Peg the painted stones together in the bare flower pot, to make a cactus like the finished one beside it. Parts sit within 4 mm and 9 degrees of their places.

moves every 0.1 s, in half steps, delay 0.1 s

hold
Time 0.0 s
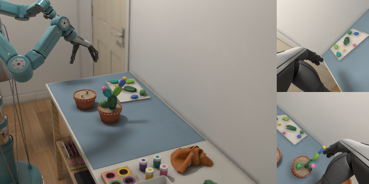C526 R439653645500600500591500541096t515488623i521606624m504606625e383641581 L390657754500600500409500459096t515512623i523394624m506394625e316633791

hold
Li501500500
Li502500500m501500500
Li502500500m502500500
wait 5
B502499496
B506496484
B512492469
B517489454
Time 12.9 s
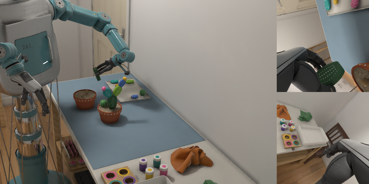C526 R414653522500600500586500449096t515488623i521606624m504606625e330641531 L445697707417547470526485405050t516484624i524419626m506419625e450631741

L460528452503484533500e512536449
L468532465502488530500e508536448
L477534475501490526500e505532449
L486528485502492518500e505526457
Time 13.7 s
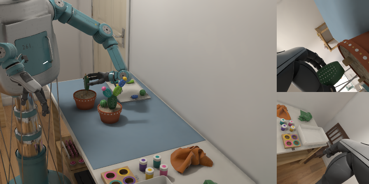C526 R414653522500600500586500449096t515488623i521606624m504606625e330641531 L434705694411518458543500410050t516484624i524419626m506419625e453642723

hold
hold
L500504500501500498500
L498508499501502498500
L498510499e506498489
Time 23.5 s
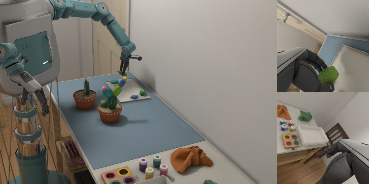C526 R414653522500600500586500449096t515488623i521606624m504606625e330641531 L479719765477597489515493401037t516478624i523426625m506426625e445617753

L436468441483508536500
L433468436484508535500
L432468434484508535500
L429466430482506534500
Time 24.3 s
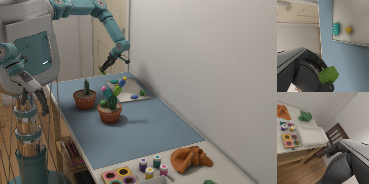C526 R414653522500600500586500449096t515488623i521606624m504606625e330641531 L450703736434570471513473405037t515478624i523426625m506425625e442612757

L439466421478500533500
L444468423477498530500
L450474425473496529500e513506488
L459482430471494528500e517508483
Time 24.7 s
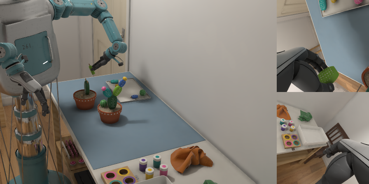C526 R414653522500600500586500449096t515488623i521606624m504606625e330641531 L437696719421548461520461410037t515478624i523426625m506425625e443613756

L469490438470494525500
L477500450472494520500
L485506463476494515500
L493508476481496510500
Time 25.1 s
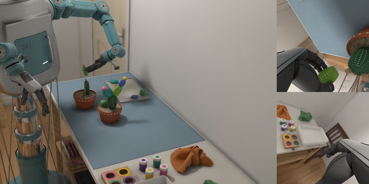C526 R414653522500600500586500449096t515488623i521606624m504606625e330641531 L430693707417526451531447421037t515478624i523426625m506425625e446616752

L498508487487498506500
hold
hold
hold
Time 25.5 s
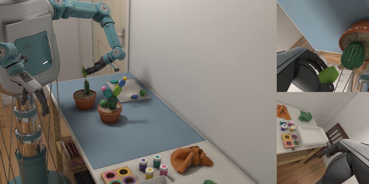C526 R414653522500600500586500449096t515488623i521606624m504606625e330641531 L430694704417519448534442426037t515478624i523426625m506425625e447618750

L501502498500500500500
L501504496499500502500
L502506494
L502508494501500503500
L501508496
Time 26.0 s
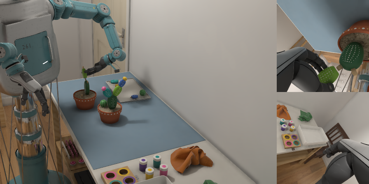C526 R414653522500600500586500449096t515488623i521606624m504606625e330641531 L430695703417518448535443426037t515478624i523426625m506425625e447619750

L501508496
L504508495
L505510493
L503510492
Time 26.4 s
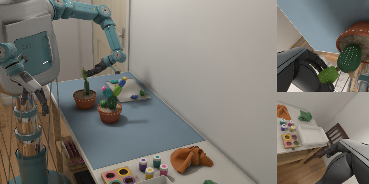C526 R414653522500600500586500449096t515488623i521606624m504606625e330641531 L431697702417517448535443425037t515478624i523427625m506425625e449620748

L502508494
L501506496
hold
hold
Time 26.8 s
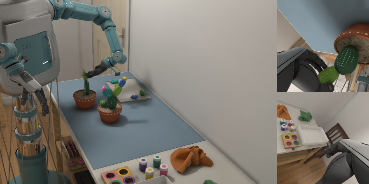C526 R414653522500600500586500449096t515488623i521606624m504606625e330641531 L431699701417517448535443425037t515478624i523427625m506425625e449622746

Lt500488498i500506499m500508498
Lt500496500i500502500m500503500
Lt500501500i500499500m500499500
Li500498500
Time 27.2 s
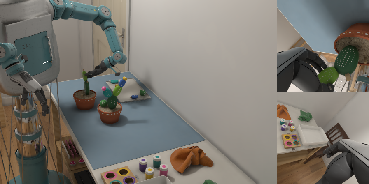C526 R414653522500600500586500449096t515488623i521606624m504606625e330641531 L431699701417517448535443425038t514479624i524426625m506425625e449622746

Lt500501500i500498500m500498500
Lt500502500i500498500m500498500
Lt500507500i500495500m500494500
hold
Lt501505500m500498500
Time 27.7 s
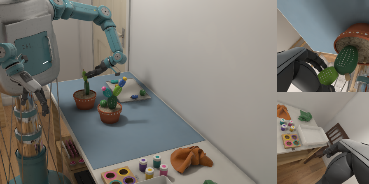C526 R414653522500600500586500449096t515488623i521606624m504606625e330641531 L431699701417517448535443425048t514484624i524422625m506420625e449622746

hold
Li500499500
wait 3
L506500502
L514498507
L525494513
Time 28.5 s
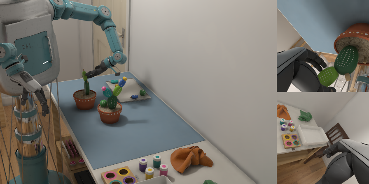C526 R414653522500600500586500449096t515488623i521606624m504606625e330641531 L432699701417517448535443425053t515487624i524419625m506419625e449622746

L533490520503500497500
L544486526507498492500
L551482531511496487500t500497500i500503500m500503500
L556482533517494483500t500495500i500502500m500502500
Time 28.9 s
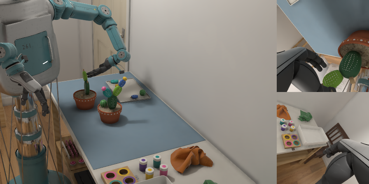C526 R414653522500600500586500449096t515488623i521606624m504606625e330641531 L438697705417521448534444424053t515487624i524419625m506419625e449620747

L561482532523492478500t500498500m500502500
L565490531524490474500t500495500i500502500m500503500
L565496531525490473500t500501500i500501500m500501500
L567506528526490475500t500501500
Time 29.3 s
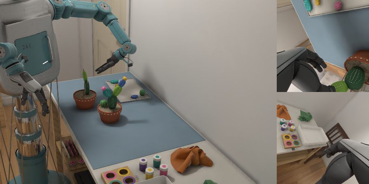C526 R414653522500600500586500449096t515488623i521606624m504606625e330641531 L452694712425541448531451418047t515483624i524422625m506422625e448616749

L567514526526490475500
L569522522525490473500
L567526520525488473500
L567532515526488473500
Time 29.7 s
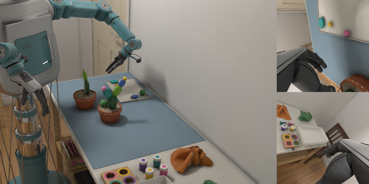C526 R414653522500600500586500449096t515488623i521606624m504606625e330641531 L466698719439563452529461412047t515484624i524422625m506422625e450616748

L566538511526488473500
L563542507526490473500e524514462
L562546505526488473500e524516456
L559548502526488473500
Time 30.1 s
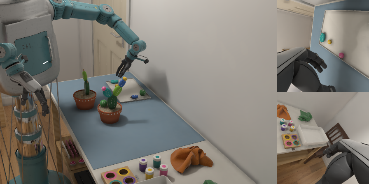C526 R414653522500600500586500449096t515488623i521606624m504606625e330641531 L481706722456581461530473409047t515484624i524422625m506422625e454619741

L553548500526488475500
L546548495526488475500
L542548494526488473500
L534546493526488473500
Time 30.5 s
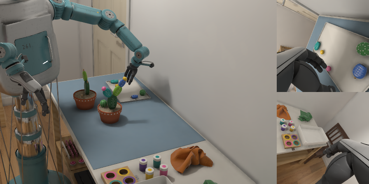C526 R414653522500600500586500449096t515488623i521606624m504606625e330641531 L493716722475593475535485408047t515484624i524422625m506422625e459624730

L528542493526488475500
L520534492523488478500
L513528494519490481500
L508518496516492484500
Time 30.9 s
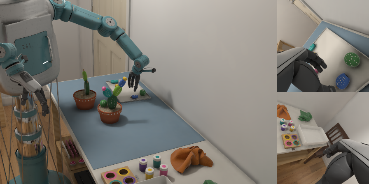C526 R414653522500600500586500449096t515488623i521606624m504606625e330641531 L500725722493599491542495409047t515484624i524422625m506422625e460631720

L503512499510496491500
L500506500506498496500
hold
L501498498500500500500
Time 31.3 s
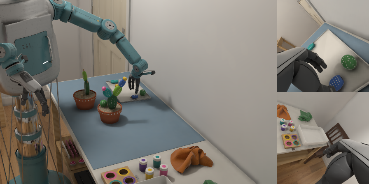C526 R414653522500600500586500449096t515488623i521606624m504606625e330641531 L501728722500600499545499411047t515484624i524422625m506422625e460634716

hold
L500500500
L500508500t500496500i500502500m500502500
L500516500t500499500i500501500m500501500
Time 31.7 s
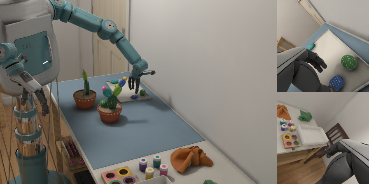C526 R414653522500600500586500449096t515488623i521606624m504606625e330641531 L501728721500600499545499411047t515484624i524422625m506422625e460634716

L499526497t500496500i500502500m500502500
L499532497t500501500i501500500m501500500
L501536498
L502532501m500499500
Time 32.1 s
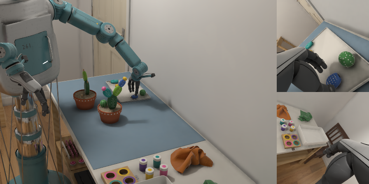C526 R414653522500600500586500449096t515488623i521606624m504606625e330641531 L501733721500600499545499411043t515481624i524424625m506424625e459639712

L500524500
L500514500i499500500
L500508500
hold
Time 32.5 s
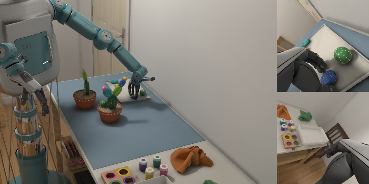C526 R414653522500600500586500449096t515488623i521606624m504606625e330641531 L501738721500600499545499411045t515483624i524423625m506423625e456645703

hold
Lt500497500i500503500m500503500
Lt500495500i500505500m500505500
Lm500505500
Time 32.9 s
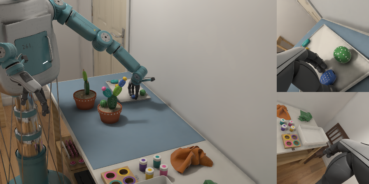C526 R414653522500600500586500449096t515488623i521606624m504606625e330641531 L501739721500600500545499411042t515482624i524425625m506424625e455646702

Lt500496500i500505500m500505500
Lt500496500i500505500m500505500
Lt500496500i500505500m500505500
Lt500495500i500505500m500505500
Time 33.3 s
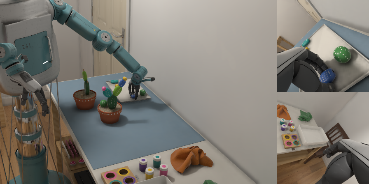C526 R414653522500600500586500449096t515488623i521606624m504606625e330641531 L501739721500600499545499411032t515478625i524431625m506431625e455646702

Lt500499500i500501500m500501500
Lt500493498i500502499m500503499
Lt501486497i499505499m500505498
Lt501482495i499508498m500508497
hold
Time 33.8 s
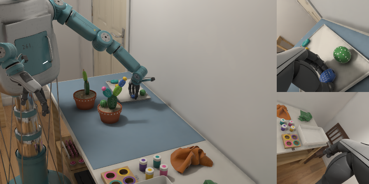C526 R414653522500600500586500449096t515488623i521606624m504606625e330641531 L501739721500600499545499411029t515476624i524432625m506432625e455646702

Lt501483496i499509498m499509497
hold
hold
L501494498
L500486500
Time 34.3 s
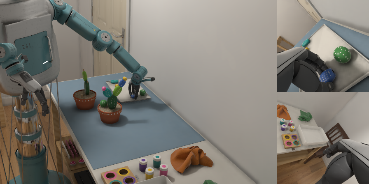C526 R414653522500600500586500449096t515488623i521606624m504606625e330641531 L501739721500600499545499411028t515475624i524433625m506432625e455646702

L499474502497502503500
L497466503494502506500
L496458501490504511500
L489456500486506516500e515454548
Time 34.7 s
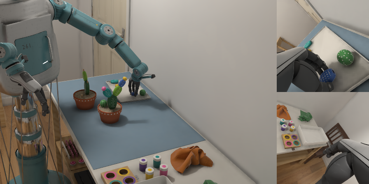C526 R414653522500600500586500449096t515488623i521606624m504606625e330641531 L501733721498600497544498410028t515476624i524433625m506433625e458639711

L480456502480508521500e510454550
L470454502477508524500
L458452500475510527500
L449452499475510527500
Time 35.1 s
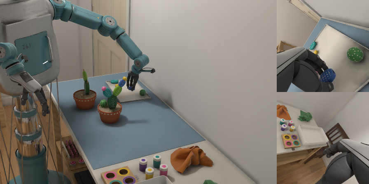C526 R414653522500600500586500449096t515488623i521606624m504606625e330641531 L495723721482597483539491408028t515476624i524433625m506433625e460630722

L439450498475510527500
L433448498475510527500
L425448497475510527500
L421448495475510527500
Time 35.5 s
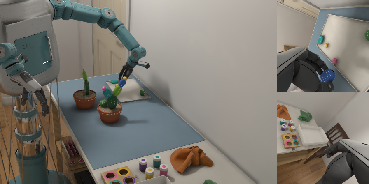C526 R414653522500600500586500449096t515488623i521606624m504606625e330641531 L481712719463587468535481408028t515476624i524433625m506433625e457622735

L417448494475510527500
L415450493475510527500
L413452493475510527500
L413454493475510529500
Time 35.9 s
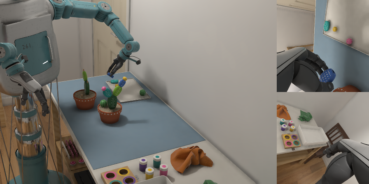C526 R414653522500600500586500449096t515488623i521606624m504606625e330641531 L463701717445572457532471410028t515476624i524433625m506433625e450616747

L415456493475510529500
L418460492475510527500
L425466490475510527500
L429470490475510527500
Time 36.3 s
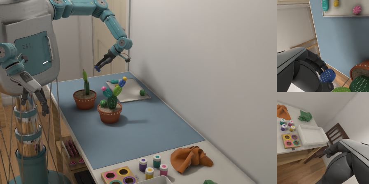C526 R414653522500600500586500449096t515488623i521606624m504606625e330641531 L445691715430551451532461414028t515476624i524433625m506433625e444612755

L436476490475510527500
L445480489475510527500
L455488488475510527500
L463494489475510527500
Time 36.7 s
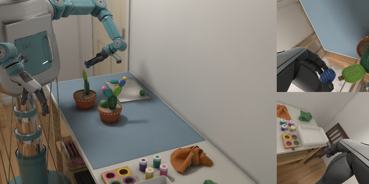C526 R414653522500600500586500449096t515488623i521606624m504606625e330641531 L431685713418527450534452419028t515476624i524433625m506433625e442611757

L474500491477508524500
L484504492480508521500
L492506493486506514500
L498504495492504510500
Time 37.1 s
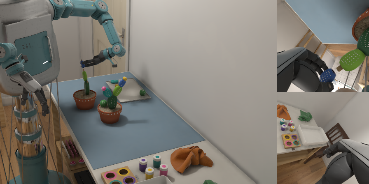C526 R414653522500600500586500449096t515488623i521606624m504606625e330641531 L426684711412505452537445425028t515476624i524433625m506433625e444615754

hold
hold
hold
L501504498497500501500e506500494
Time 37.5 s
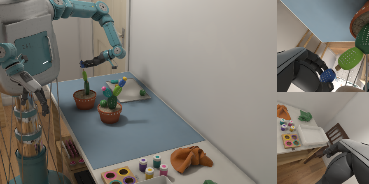C526 R414653522500600500586500449096t515488623i521606624m504606625e330641531 L426684710412502453538445426028t515476624i524433625m506433625e445617753

L501510496496500505500e510502489
L502510494
L501508496
L501508496
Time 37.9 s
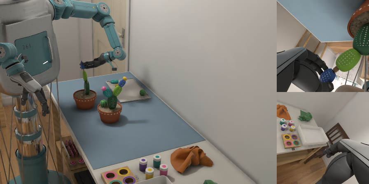C526 R414653522500600500586500449096t515488623i521606624m504606625e330641531 L426686710412499453539445427028t515476624i524433625m506433625e447618751

L502508494
L503508492
L505510493
L504510495
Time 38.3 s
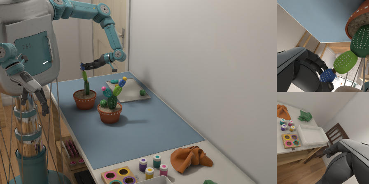C526 R414653522500600500586500449096t515488623i521606624m504606625e330641531 L427688708412499453539445427028t515476624i524433625m506433625e448619749

L502508494
hold
L501502498
hold
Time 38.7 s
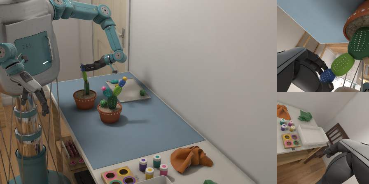C526 R414653522500600500586500449096t515488623i521606624m504606625e330641531 L427689708412499453539444427028t515476624i524433625m506433625e449620748

hold
Lt502487497i499507498m500506498
Lt501496499i500502499m500502499
Lt500501500i500499500m500499500
Lt500501500i500499500m500499500
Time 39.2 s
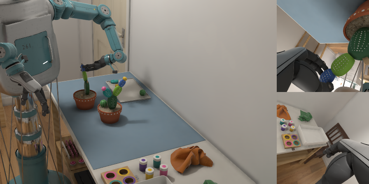C526 R414653522500600500586500449096t515488623i521606624m504606625e330641531 L427689708412499453539445427029t515476624i524433625m506432625e449620748

Lt500501500i500498500m500498500
Lt500502500i500498500m500498500
Lt500505500i500494500m500494500
Li500493500m500494500
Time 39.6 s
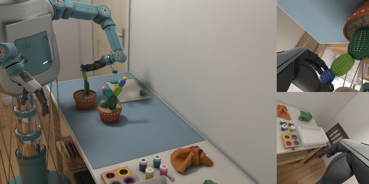C526 R414653522500600500586500449096t515488623i521606624m504606625e330641531 L427689707412499453539445427033t515478624i524430625m506430625e449620748

Li500495500
hold
Lm501499500
hold
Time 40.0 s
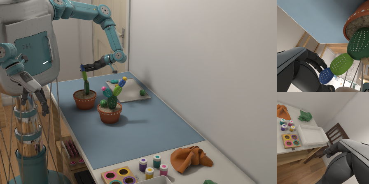C526 R414653522500600500586500449096t515488623i521606624m504606625e330641531 L427689707412499453539445427044t514483624i524424625m506424625e449620748

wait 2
L505498504
L509494510
L517490517501500498500
L524486521499502496500
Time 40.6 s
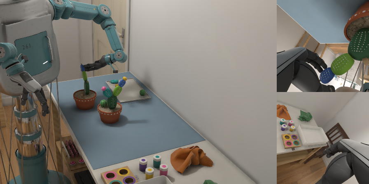C526 R414653522500600500586500449096t515488623i521606624m504606625e330641531 L428689708412499453539445427044t514483624i524424625m507423625e448620748

L533484522500504489500
L539486522500508481500t501503500i500497500m500498500
L544490520501510473500t501506500i500494500m500494500
L552496514501512468500
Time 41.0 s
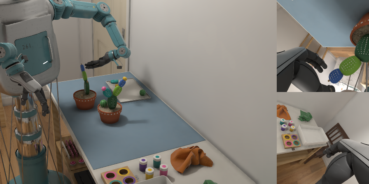C526 R414653522500600500586500449096t515488623i521606624m504606625e330641531 L435686713411506456533442426045t515483624i524423625m507423625e447617750

L561502513501514466500
L570508512502516465500
L576514514502516465500t500501500
L580516513500516464500
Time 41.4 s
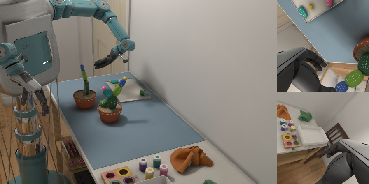C526 R414653522500600500586500449096t515488623i521606624m504606625e330641531 L447687717411529465510438423056t515488624i524418625m507418625e447614751

L584520515500514464500
L586524514500514464500
L586526514502516465500
L584528515502516465500
